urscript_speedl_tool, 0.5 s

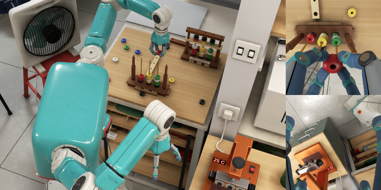R 71 1152 730, 0 100 0, 6 0 100, 126, tips 0 -73 123, 72 0 123, 0 72 123, -72 0 123. L 110 1356 1425, -1 100 1, 91 0 41, 22, tips 0 17 123, 18 0 124, 0 -18 123, -17 0 123. Base. Camera 2349, 2 76 65, 100 -3 0

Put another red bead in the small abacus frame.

speedl(in_tool([0.001, 0.000, 0.000, 0.00, 0.00, 0.00]), a=5) # right
rq_move(0) # right
set_thumb([0.000, 0.000, 0.000]) # right
set_index([0.000, 0.000, 0.000]) # right
set_middle([0.000, 0.000, 0.000]) # right
set_ring([0.000, 0.000, 0.000]) # right
speedl(in_tool([0.000, -0.001, 0.000, 0.00, 0.00, 0.00]), a=5) # left
rq_move(241) # left
set_thumb([0.000, 0.000, 0.000]) # left
set_index([0.000, 0.002, 0.000]) # left
set_middle([-0.002, -0.003, 0.000]) # left
set_ring([0.000, 0.002, 0.000]) # left
set_base([-0.093, -0.001, 0.007])
